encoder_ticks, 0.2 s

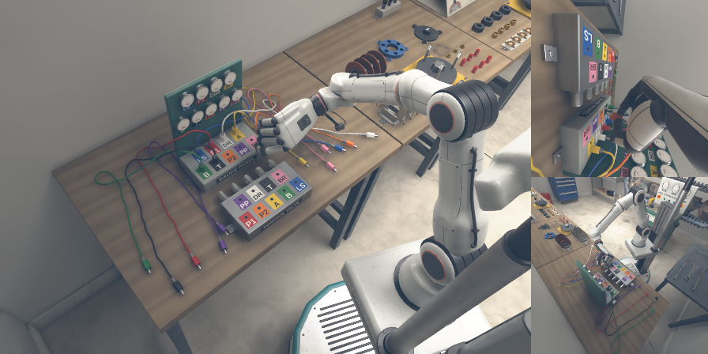R joints -8 23 107 -81 -88 14, 577 319 121, 47 68 -56, -79 61 8, 1, tips 25 49 155, 26 79 157, 9 64 88, -14 62 79, -31 60 71. Torso joints 462. Base. Camera -175 574 1059, 54 -21 -82, -30 -95 5
1959,2313,3269,1126,1048,2205,1,25,49,155,26,79,157,9,64,88,-14,62,79,-31,60,71,462,0,0,2048

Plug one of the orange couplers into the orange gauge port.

1920,2363,3254,1251,1023,2043,0,28,74,141,31,57,142,9,64,88,-15,62,78,-31,60,71,462,0,0,2048
